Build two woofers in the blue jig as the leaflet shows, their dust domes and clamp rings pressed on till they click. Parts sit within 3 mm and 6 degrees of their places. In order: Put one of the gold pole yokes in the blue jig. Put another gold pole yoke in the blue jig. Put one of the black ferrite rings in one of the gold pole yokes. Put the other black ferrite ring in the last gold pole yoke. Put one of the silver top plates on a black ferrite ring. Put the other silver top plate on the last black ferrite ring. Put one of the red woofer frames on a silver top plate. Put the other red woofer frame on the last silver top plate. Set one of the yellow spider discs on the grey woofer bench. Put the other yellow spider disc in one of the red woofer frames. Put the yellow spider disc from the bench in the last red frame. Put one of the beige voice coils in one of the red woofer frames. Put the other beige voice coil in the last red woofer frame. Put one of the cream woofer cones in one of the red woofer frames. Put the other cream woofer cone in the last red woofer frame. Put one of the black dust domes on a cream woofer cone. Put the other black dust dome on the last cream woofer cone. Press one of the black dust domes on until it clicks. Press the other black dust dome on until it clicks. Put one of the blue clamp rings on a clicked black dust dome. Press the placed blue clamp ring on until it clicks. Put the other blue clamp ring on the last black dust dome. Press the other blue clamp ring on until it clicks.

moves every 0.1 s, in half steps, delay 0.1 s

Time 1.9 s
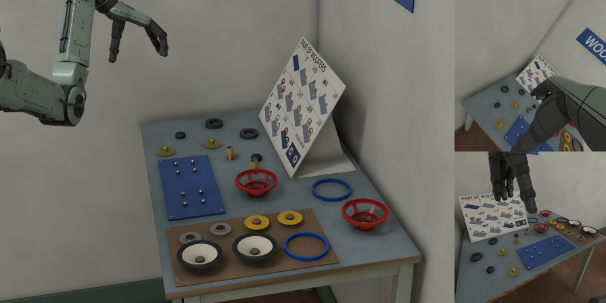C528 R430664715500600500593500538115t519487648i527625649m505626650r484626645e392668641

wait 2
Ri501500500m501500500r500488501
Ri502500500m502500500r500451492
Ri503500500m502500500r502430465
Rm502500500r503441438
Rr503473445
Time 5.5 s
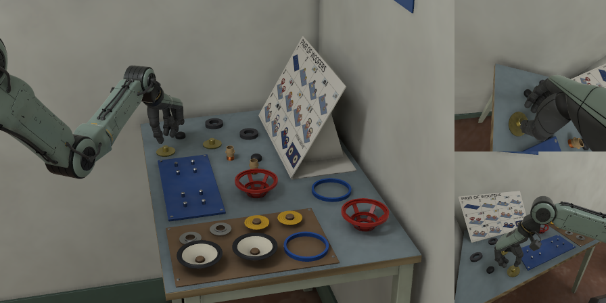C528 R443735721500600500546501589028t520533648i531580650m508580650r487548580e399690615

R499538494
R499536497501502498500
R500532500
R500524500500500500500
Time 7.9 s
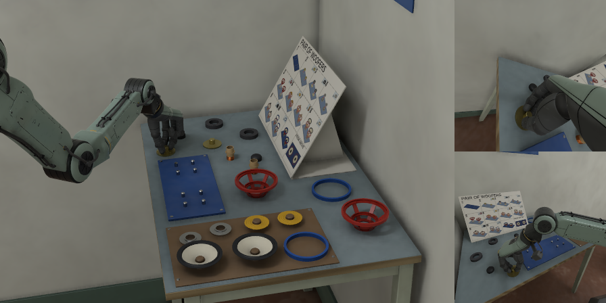C528 R443741721500600500547500588011t519540650i531569650m508570650r487548580e399691613

Rt500500499i500495500m500501499
Rt501507498i500499499m500497499r500500499
Rt501512497i499498498m500494498r500500497
Ri499499499m500495499r500500496
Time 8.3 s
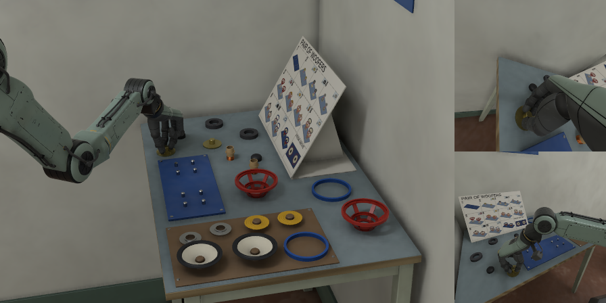C528 R443741721500600500547500588010t519541649i531568650m508570650r487548579e399691613

Ri499497499r500500496
Ri499496499m499494498r500500496
Rr500500497
Rr500500497
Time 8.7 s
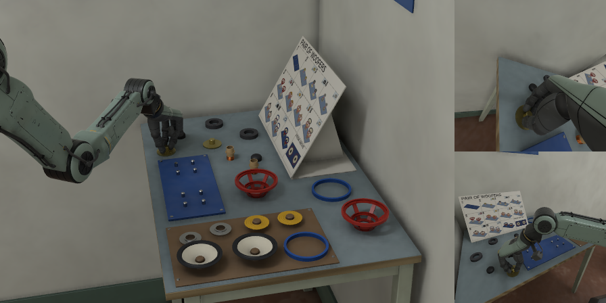C528 R443741721500600500547500588009t520542649i531569650m508570650r487548574e399691613

Rm500495498r500501497
hold
R500498500r500501497
R500490500
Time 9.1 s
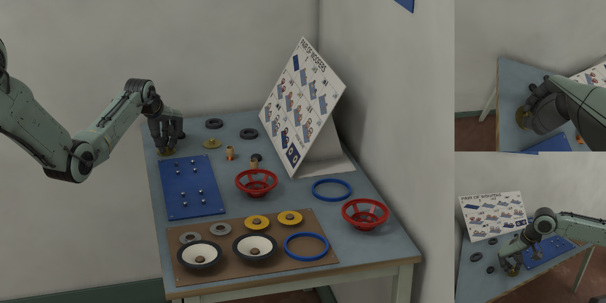C528 R443741721500600500547500588009t520542649i531569650m508570650r487550570e399691613

R501476498r500501497
R504458493500498500500
R510446485500496500500
R515458472500484500500t500511497i499495498m500494497r500501499
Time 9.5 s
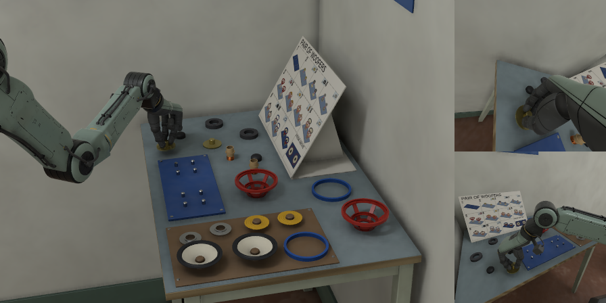C528 R444733719500600500545500589009t520542649i531569650m508570650r487550568e399691613

R520480461500472500500t501512497i499494498
R525490452499466502500t501513496m500493497
R529490447499466502500
R531490444500466500500
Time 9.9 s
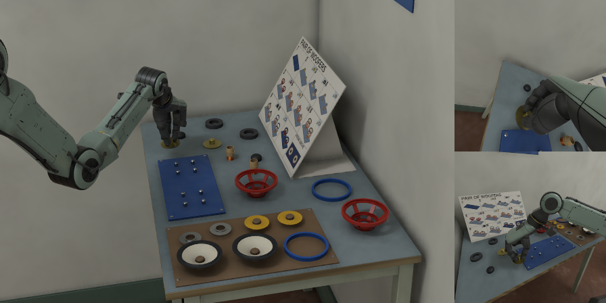C528 R449729709500600500523500597008t520542649i531568650m508570650r486551567e404693607

R531492444500466500500
R530492445499466502500
R530490445499468502500
R529492450499468502500
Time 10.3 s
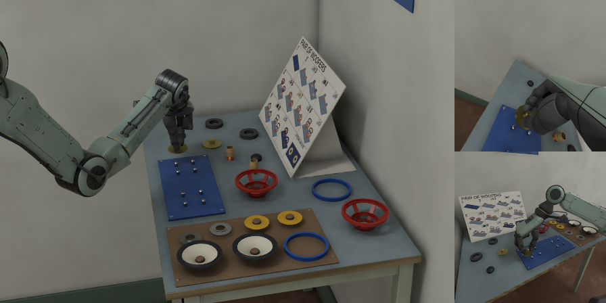C528 R456727697501600501498499600008t520542649i531568650m508570650r486551567e410694602

R525496457499470502500
R516512470499480502500
R511526483
R503526492
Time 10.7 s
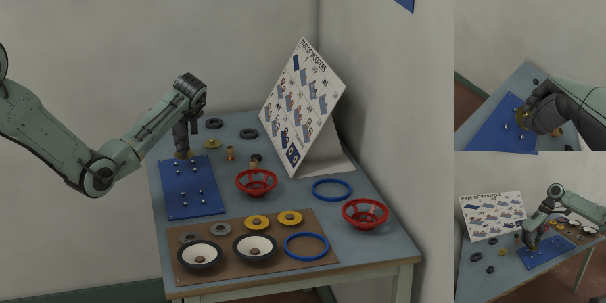C528 R460730690500600500482500598008t520542649i531568650m508570650r486551567e413693600

R501518498498500499500
hold
hold
hold
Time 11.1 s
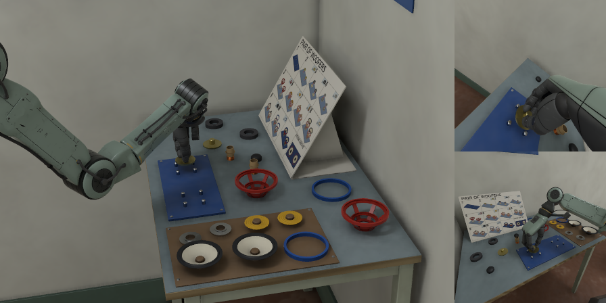C528 R460732690500600500482500598008t520542649i531568650m508570650r486551567e413694600

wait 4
R500512500501500503500
R500522500501500506500
R500522500m499492497
R500516500
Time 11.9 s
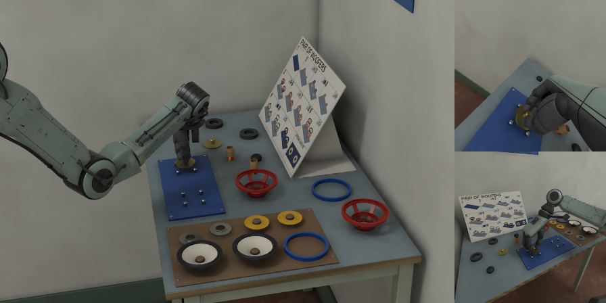C528 R460735690498600500482500598008t520542649i531568650m508570650r486551567e413694600

R500512500
R500512500
R500514500
R500512500
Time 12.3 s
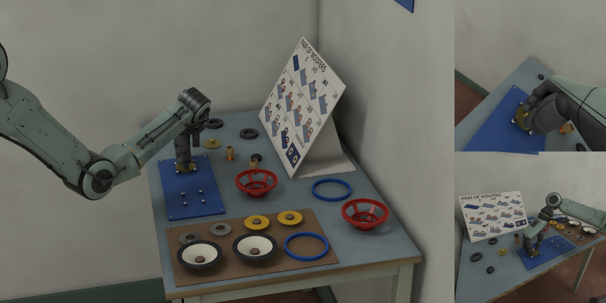C528 R460739690498600500482499598008t520542649i531568650m508569650r486551567e413694599

R500506500
hold
hold
Rt500512497
hold
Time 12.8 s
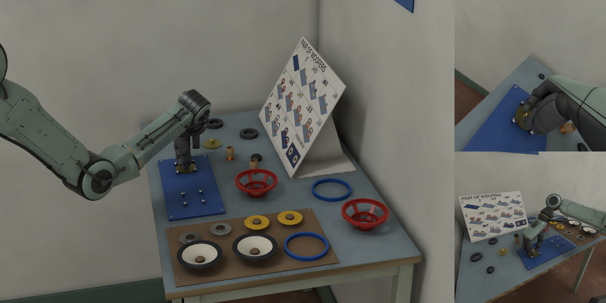C528 R460739690498600500482499598009t520541649i531569650m508569650r486551567e413694599

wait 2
R500508500t500506498i499497499m500496498
Rt500500499i500499500m500499500
Rt500499500i500501500m500501500
Ri500501500
Rt500499500i500502500m500502500
Rm500502500
Rt500494500i500505500m500506500r500500501
Rt499493500i500506500m500507500r500498506
Rt499493501r500497508
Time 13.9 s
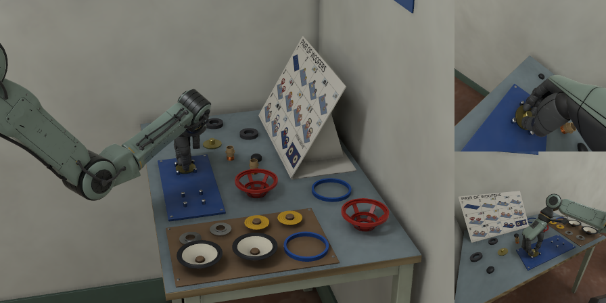C528 R460739690498600500482499598015t520539648i531573650m508574650r486551568e413694599

R499506497t499494501i500504500m501504500r500497508
Rt499494501r500499506
Ri500501500m501500500r500500504
Ri500499500m500498500r500501503
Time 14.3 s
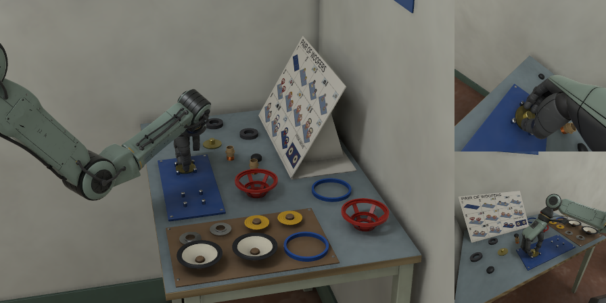C528 R460739690498600500482499598024t519535648i531578650m509579650r487548578e413694599

Rt500502500m500499500
Rt501508499i499496499m499497499r500500498
R499496497t501513497i499494498m499496498r500500496
R498474499t501512497m500496498
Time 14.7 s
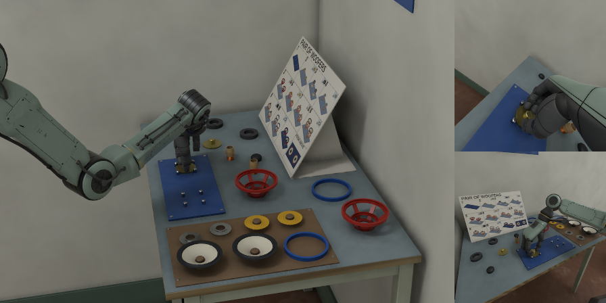C528 R460739690498600500482500598018t520539648i530575649m508576649r487549578e413694599

R500454500t499494501i501503501m500501501r500500503
R500446500t499490502
R500460500t499491503
R502480501t500497501
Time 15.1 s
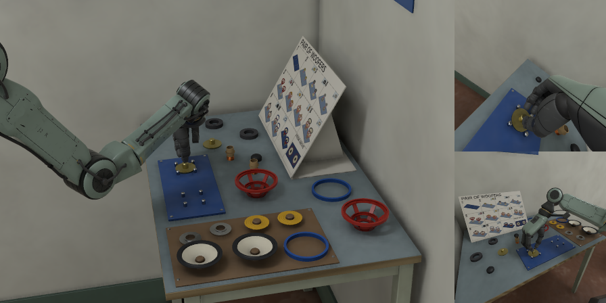C528 R460730690498600501482499598020t519537648i531576650m508576649r487548579e414693600

hold
R500500500
hold
hold
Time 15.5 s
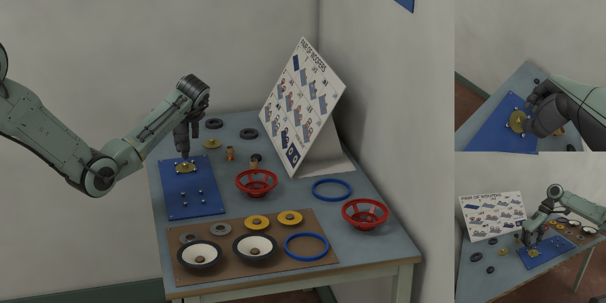C528 R460728690498600500482499598021t519536649i531576650m508576650r487549580e414693601

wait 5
R503500499 B500500501
B500500502
R504500498500502500500 B500500504
R505500496 B500500506
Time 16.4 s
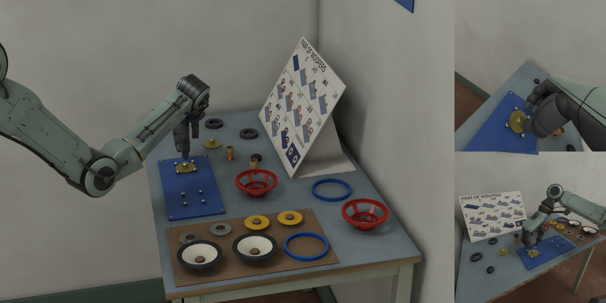C528 R460728690498600500482499598021t519536649i531576650m508576650r487549580e414693601

R505500496 B500500507
R507500493500502500500 B500500507
R511500490 B500500508
R514500490500502500500 B500500510
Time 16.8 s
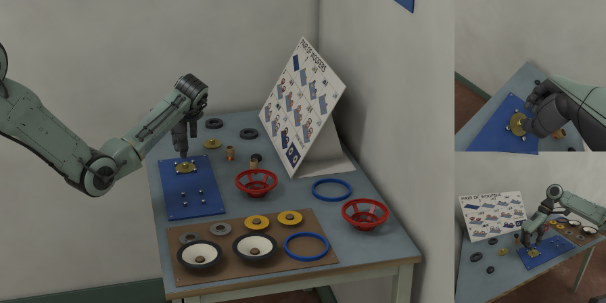C528 R458728691498600500481499598021t519536649i531576650m508576650r487549580e413693601

R517500489500504500500 B500500511
R519500486498504499500 B500500512
R520500485498504499500 B500500513
R522498483500504500500 B500500514
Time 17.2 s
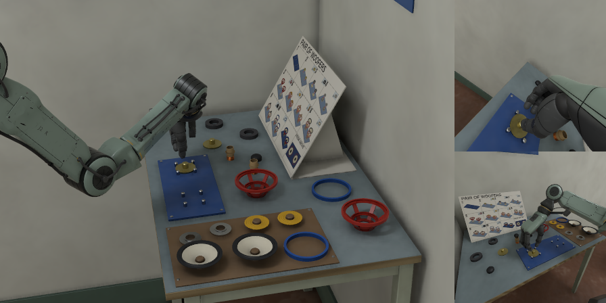C528 R457728692498600500481500598021t519536649i531576650m508576650r487549580e413693602

R523500482500506500500 B500500515
R527500480500506500500 B500500516
R529500479500506500500 B500500517
R530500478500506500500 B500500518
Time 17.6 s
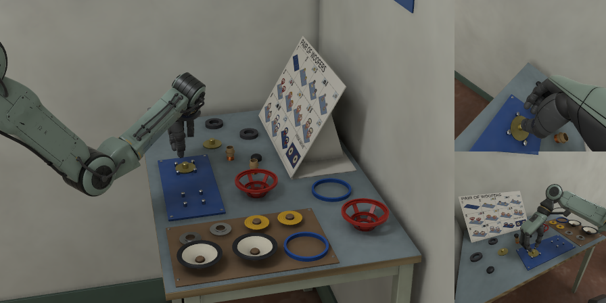C528 R457728692498600500480500598021t519536649i531576650m508576650r487549580e412693603

R532500477500506500500 B500500518
R533500476500506500500 B500500519
R536500473500508500500 B500500520
R536500473500508500500 B500500521
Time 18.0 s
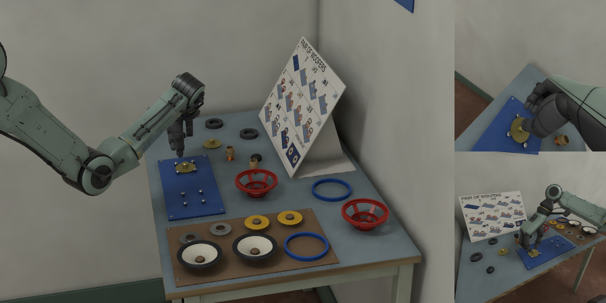C528 R456728693498600500479499598021t519536649i531576650m508576650r487549580e412693604

R538500473499508499500 B500500521
R539500470499508499500 B500500522
R540500470500508500500 B500500523
R541500470500508500500 B500500523
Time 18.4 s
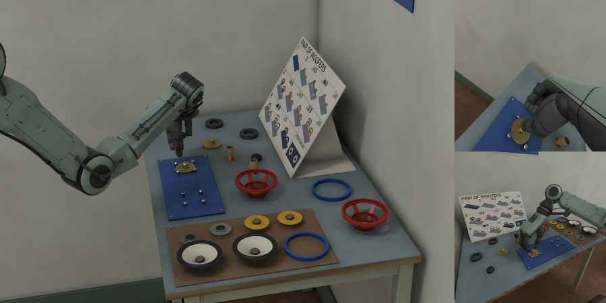C528 R455728693498600500479500598021t519536649i531576650m508576650r487549580e411693604

R543500470500510500500 B500500523
R544500468500510500500 B500500524
R544500466500508500500 B500500524
R545500466499508498500 B500500524
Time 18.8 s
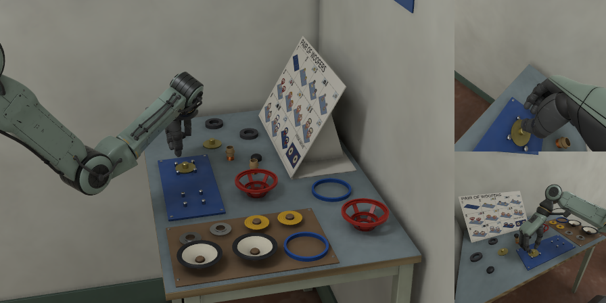C528 R454728694497600500479499598021t519536649i531576650m508576650r487549580e410694605

R546500467499510498500 B500500524
R546500468500510500500 B500500525
R547500466500510500500 B500500525
R547500465500510500500 B500500525
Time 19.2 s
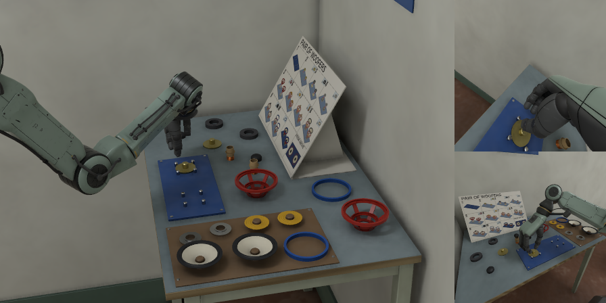C528 R454728694498600500478499598021t519536649i531576650m508576650r487549580e409694606

R549500465500510500500 B500500524
R550500466499510498500 B500500524
R547500467497510499500 B500500524
R545500467498510501500 B500500524
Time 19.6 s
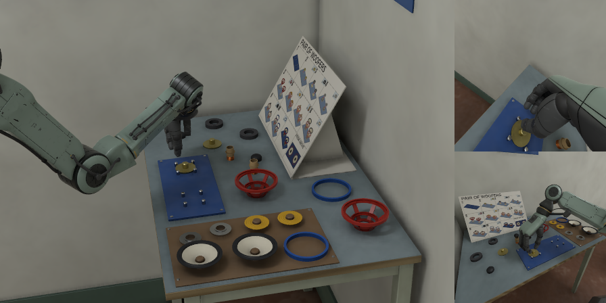C528 R454728694498600500479500598021t519536649i531576650m508576650r487549580e409693607

R546500468500510500500 B500500523
R545500467500508500500 B500500523
R545500466499508498500 B500500523
R544500468499510498500 B500500522
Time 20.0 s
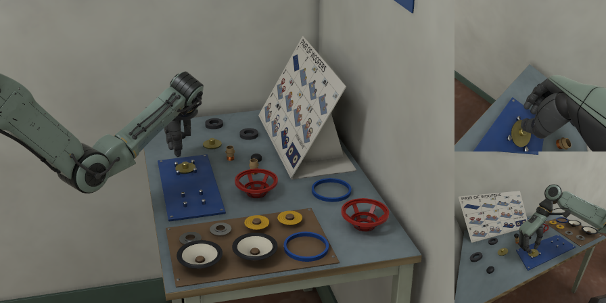C528 R454728694498600500478500598021t519536649i531576650m508576650r487549580e408693607

R543500469500510500500 B500500521
R543500470500508500500 B500500521
R542498472500508500500 B500500520
R540498471500508500500 B500500520
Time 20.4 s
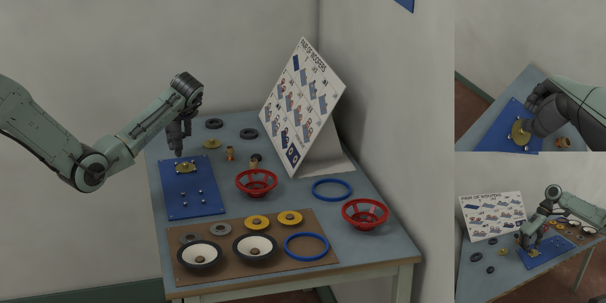C528 R455728694497600500479500598021t519536649i531576650m508576650r487549580e408693607

R540500472499508498500 B500500519
R539500473499508498500 B500500518
R535500473500508500500 B500500517
R535500474500508500500 B500500516
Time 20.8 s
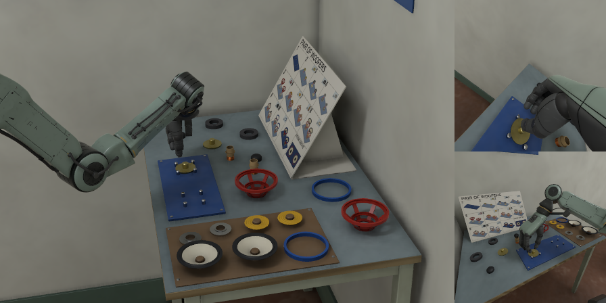C528 R455728693498600500479500598021t519536649i531576650m508576650r487549580e407693608

R532500476500506500500 B500500515
R533500478500506500500 B500500514
R529500480500506500500 B500500513
R527498481500506500500 B500500512
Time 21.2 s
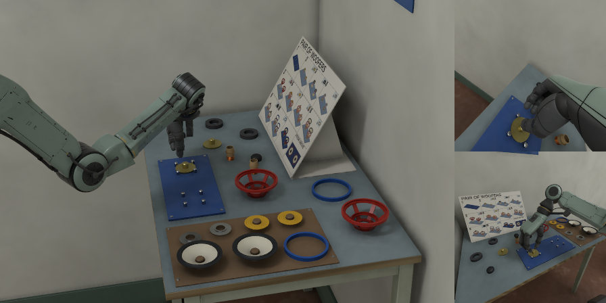C528 R456729693497600500480499598021t519536649i531576650m508576650r487549580e407693608

R524498482499506498500 B500500511
R522500483 B500500510
R520500484500504500500 B500500508
R519500486500504500500 B500500507
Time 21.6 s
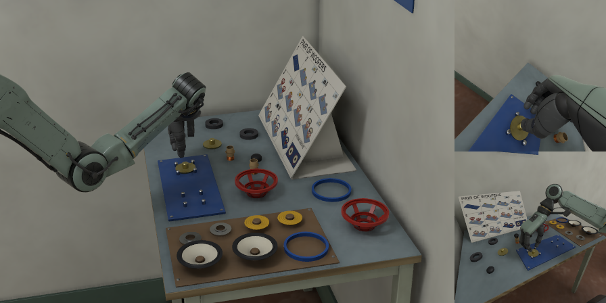C528 R457728692498600500481499598021t519536649i531576650m508576650r487549580e407693608

R518500489500504500500 B500500506
R516500489 B500500505
R512500491500502500500 B500500504
R509500494 B500500503
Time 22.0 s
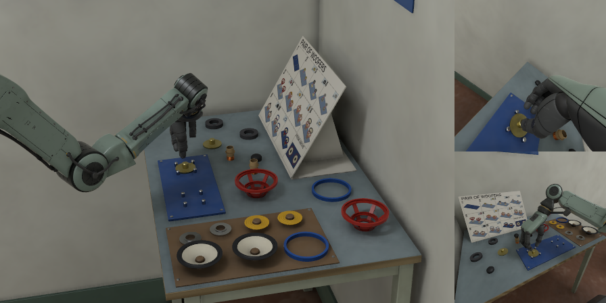C528 R458728691498600500481499598021t519536649i531576650m508576650r487549580e408693607

R507500494498502501500
R507500494
R504500491500502500500 B502500500
R501500489 B504500500
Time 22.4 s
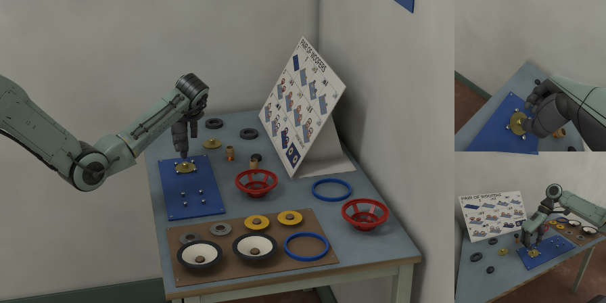C528 R459728690498600500482500598021t519536649i531576650m508576650r487549580e408693607

R497500488 B506500500
R495500487 B507500499
R492500484 B509500499
R491500480 B511500500
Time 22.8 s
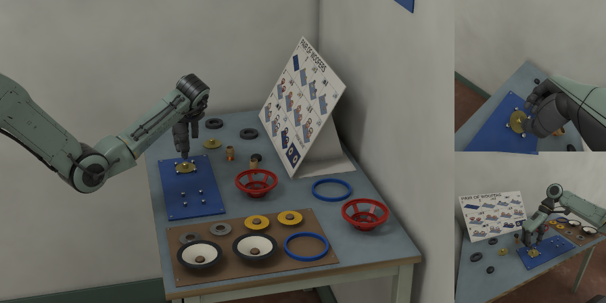C528 R460728690498600500483500598021t519536649i531576650m508576650r487549580e408694608

R490502478 B512500500
R490502478 B513500500
R487500474 B514500500
R487498474 B515500500
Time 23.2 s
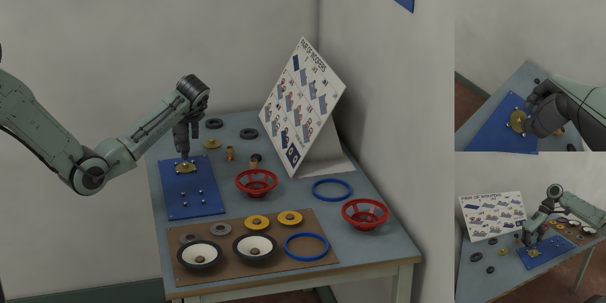C528 R460728690498600500483500598021t519536649i531576650m508576650r487549580e407697609

R487500473 B516500500
R487502473 B516500500
R488502472 B516500500
R488500470 B516500500
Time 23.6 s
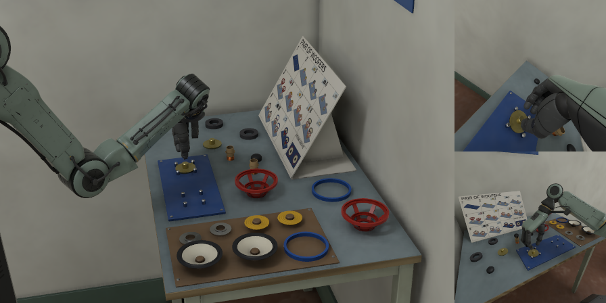C528 R460728690498600500483500598021t519536649i531576650m508576650r487549580e407700612

R487500473 B515500500
R487500474 B514500500
R490498476 B513500500
R490500478 B513500500
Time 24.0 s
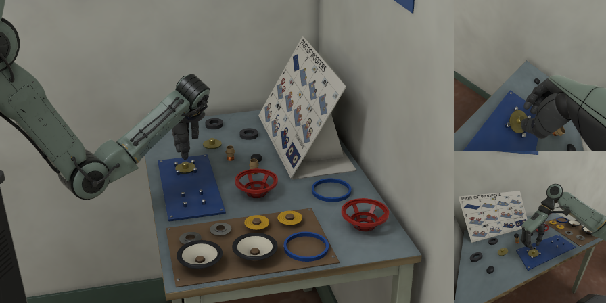C528 R460728690498600500483500598021t519536649i531576650m508576650r487549580e406702614

R491502480 B511500500
R492500484 B509500500
R492500486 B508500500
R495498489 B507500500
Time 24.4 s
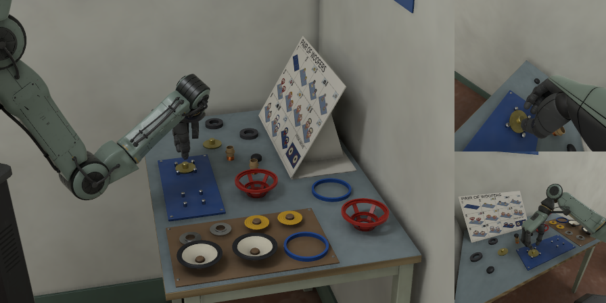C528 R460728690498600500483500598021t519536649i531576650m508576650r487549580e406703615

R498500492 B504500500
hold
hold
R498498499
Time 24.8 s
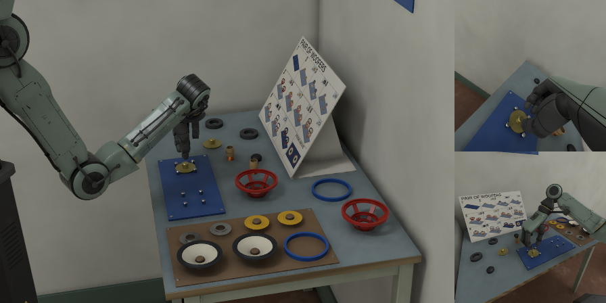C528 R460728690498600500483500598021t519536649i531576650m508576650r487549580e406703616

hold
hold
hold
R500498500
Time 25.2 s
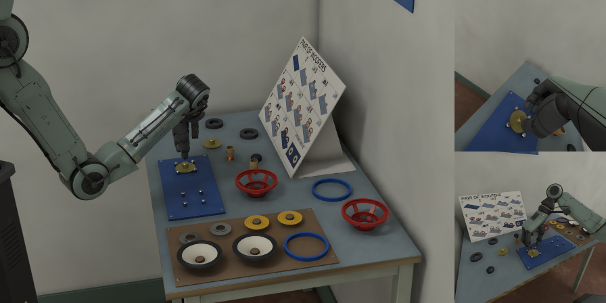C528 R460728690498600500483500598021t519536649i531576650m508576650r487549580e406703616

Re505512503
Re508522506
Re510526508
Re510524508
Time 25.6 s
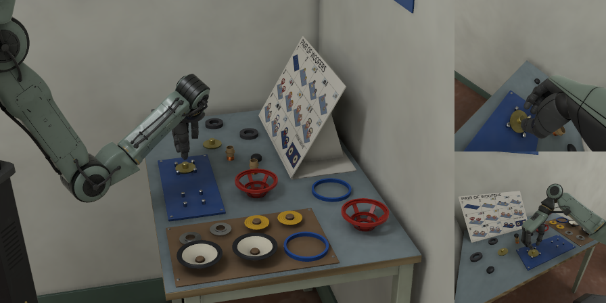C528 R460728690498600500483500598021t519536649i531576650m508576650r487549580e407707617

R500500500e508520506
Re505512503
hold
hold
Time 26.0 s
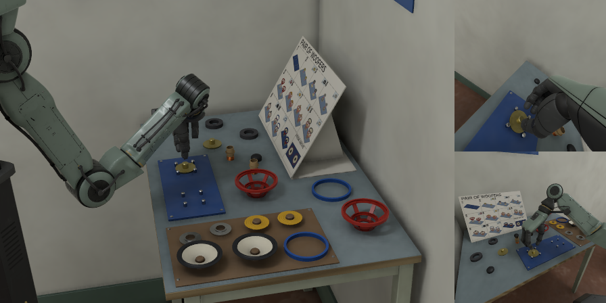C528 R460728690498600500483500598021t519536649i531576650m508576650r487549580e409710618

hold
E486500
E459500
E426500
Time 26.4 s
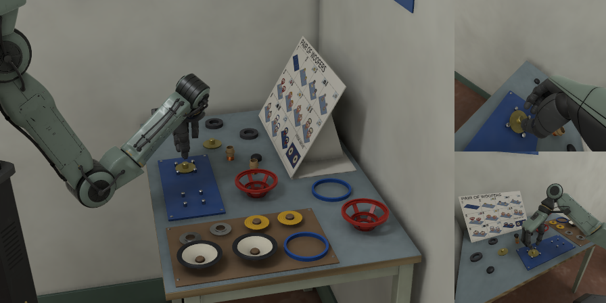C528 R460728690498600500483500598021t519536649i531576650m508576650r487549580e409710618

E398500
E383500
E386500
E407500
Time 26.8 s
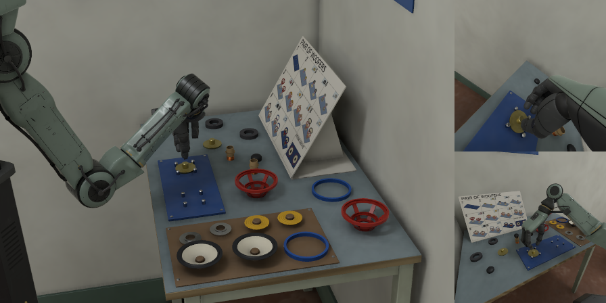C528 R460728690498600500483500598021t519536649i531576650m508576650r487549580e408710618

E441500
hold
hold
hold
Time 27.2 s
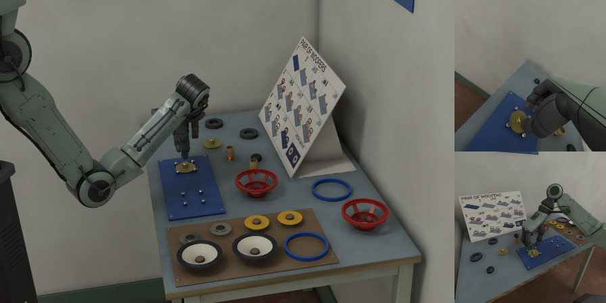C528 R460728690498600500483500598021t519536649i531576650m508576650r487549580e408710618

hold
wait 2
R507500514500508500500t500499500i500501500m500502500
R516500534500518500500t500496500i500504500m500504500
R522500550500526500500
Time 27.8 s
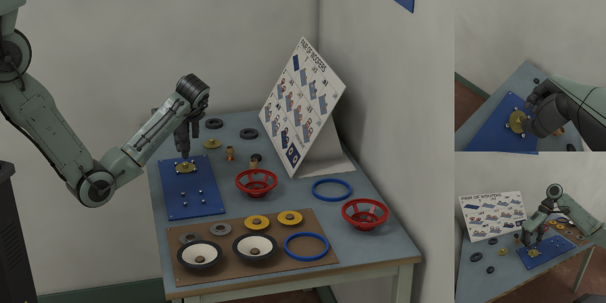C528 R461728693497600500489500599024t519535649i531578650m508578650r487549580e409710619

R526500558499532497500
R527498564499536497500
R529498565501536498500
R529498565502536497500
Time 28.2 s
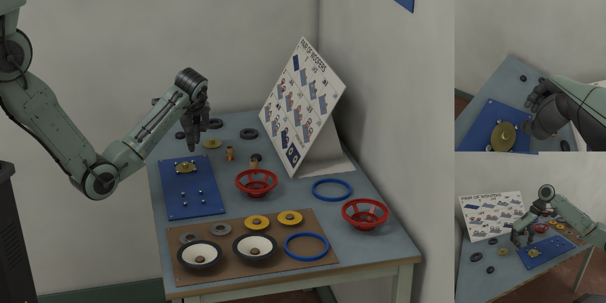C528 R467728705498600499512501599029t519532649i531580650m508580650r487549580e411707625

R529498565501536496500
R527498564499534497500
R527500564501534498500
R527500561502536497500
